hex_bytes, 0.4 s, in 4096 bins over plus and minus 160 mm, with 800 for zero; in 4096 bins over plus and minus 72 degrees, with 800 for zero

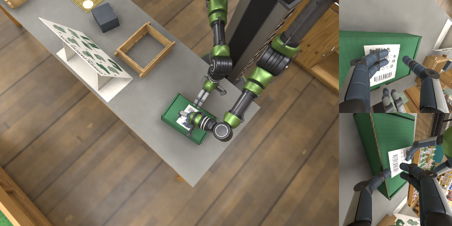R 191 1055 362, -42 66 -62, -37 -75 -55, 18, tips 0 -18 145, 12 17 146, -12 17 146. L 118 1063 286, -42 87 28, -71 -50 49, 30, tips 0 24 146, 12 -23 147, -12 -23 147. Base. Camera 1167, 5 96 28, 100 -5 0

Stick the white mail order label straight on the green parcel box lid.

7337A56F7800800800DB18008008008008008008008008007F885575E8097FE7FB7EB80083D7FF8007A97DF8007997EA8007FF7FF
